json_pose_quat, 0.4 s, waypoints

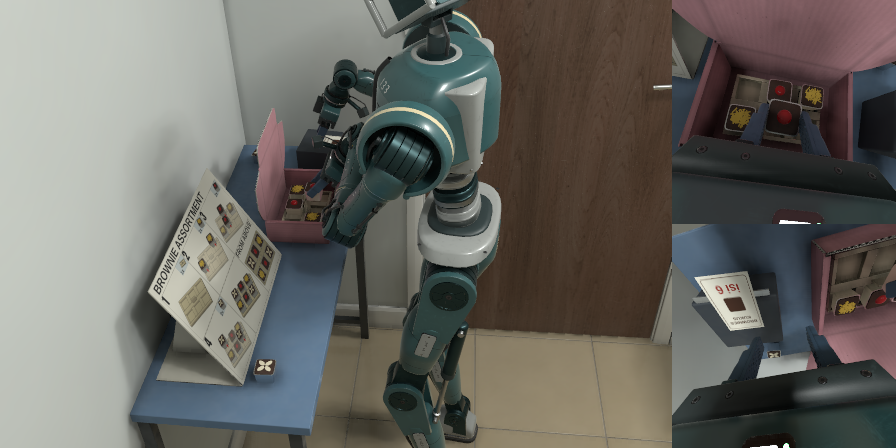R 402 -318 131, 39 5 -92, -14 99 -1, 60. L 368 -141 89, 65 6 -76, 10 -100 0, 42. Base. Camera -205 1414 1273, 25 -74 -62, -96 -27 -6
{"right": {"position": [0.402, -0.318, 0.131], "rotation": [0.203, -0.070, 0.977, 0.011], "gripper": 0.060}, "left": {"position": [0.368, -0.141, 0.089], "rotation": [0.017, -0.937, -0.045, -0.347], "gripper": 0.042}, "base": [0.000, 0.000, 0.000]}

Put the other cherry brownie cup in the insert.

{"left": {"position": [0.361, -0.136, 0.082], "rotation": [0.020, -0.936, -0.056, -0.346], "gripper": 0.039}}
